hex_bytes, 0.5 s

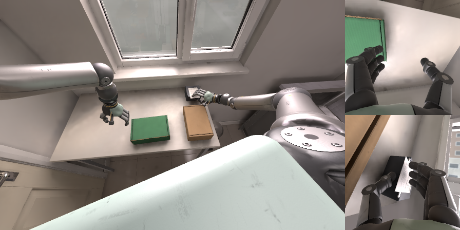R 185 684 623, -74 44 51, -36 -90 25, 29, tips 0 -24 145, 23 22 146, 0 22 147, -23 22 147. L -315 560 330, -21 98 -3, -97 -21 -14, 84, tips 0 52 145, 23 -50 147, 0 -50 147, -23 -50 146. Base. Head -21 56. Camera 760, 0 84 55, 100 0 0

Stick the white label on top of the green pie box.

7F87FF7FF800800800DF580084F7FE8007BF7FF8007A88008007AD800800800800800800800538800800800800800800800800800800800800800800800800800
